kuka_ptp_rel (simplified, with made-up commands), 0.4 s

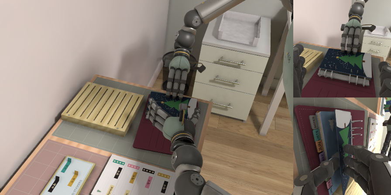R joints 60 77 -95 102 -35 40 26, 401 -257 44, -2 84 -54, -1 54 84, 6, tips 0 -13 145, 23 11 147, 0 11 146, -23 10 147. L joints -9 11 -17 116 -58 -10 101, 387 -98 110, 26 -95 -15, -96 -25 -8, 126, tips 0 76 145, 23 -74 147, 0 -74 147, -23 -74 147. Torso joints 737. Base. Camera 352 633 747, 13 -76 -63, -98 -21 6

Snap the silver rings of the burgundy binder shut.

R: PTP_REL {A1 6.09, A2 1.43, A3 2.33, A4 7.89, A5 -12.04, A6 -16.24, A7 3.72}
R: GRIP(5.8)
